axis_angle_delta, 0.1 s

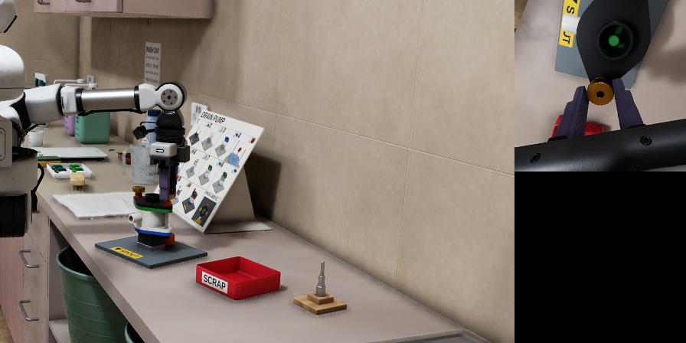R 650 161 1066, 0 0 -100, 72 69 0, 30. Base. Camera -60 -1390 1434, 51 84 -18, 86 -51 6

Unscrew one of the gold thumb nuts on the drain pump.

position: 0.0 -0.1 0.3; rotation: -0.58 -0.64 -0.50 0.4; gripper: 3.7
